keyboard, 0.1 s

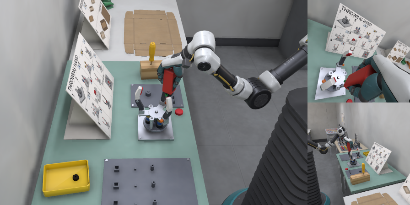R 101 753 983, 0 100 1, -89 0 45, 35, tips 19 22 124, 20 72 125, 4 72 125, -14 68 121, -28 68 109. Base. Camera 1013, 4 66 75, 100 -6 0

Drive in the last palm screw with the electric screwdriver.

> d1 f6 x15
